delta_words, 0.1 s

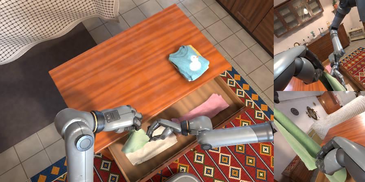R 47 949 151, -74 28 -62, -64 0 77, 0, tips 17 46 120, 24 55 124, 6 53 123, -13 51 121. L -17 730 154, 35 94 -2, -86 31 -41, 0, tips 15 -47 120, 24 -54 124, 6 -57 124, -13 -50 121. Base. Camera 1834, -1 93 36, 100 1 0

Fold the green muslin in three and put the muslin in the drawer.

R right 0t504522488i498482492m500494497r500499500 L right 0t505480489i499516492m500509495r500500500 B500500500
